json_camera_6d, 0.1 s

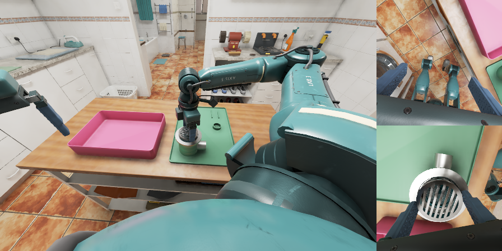R 2 22 511, 0 73 68, 29 65 -70, 79. L -311 36 237, 0 73 68, 74 -46 49, 110. Base. Head -42 43. Camera 486, 0 -73 -68
{"right": {"position": [0.002, 0.022, 0.511], "rotation": [0.956, -0.199, 0.215, 0.293, 0.650, -0.701], "gripper": 0.079}, "left": {"position": [-0.311, 0.036, 0.237], "rotation": [-0.670, -0.506, 0.543, 0.743, -0.457, 0.490], "gripper": 0.110}, "base": [0.000, 0.000, 0.000], "head": [-0.732, 0.750]}

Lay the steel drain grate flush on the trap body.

{"right": {"position": [0.002, 0.028, 0.517], "rotation": [0.956, -0.199, 0.215, 0.293, 0.651, -0.700], "gripper": 0.069}, "left": {"position": [-0.311, 0.036, 0.237], "rotation": [-0.670, -0.506, 0.543, 0.743, -0.457, 0.490], "gripper": 0.110}, "base": [0.000, 0.000, 0.000], "head": [-0.732, 0.750]}
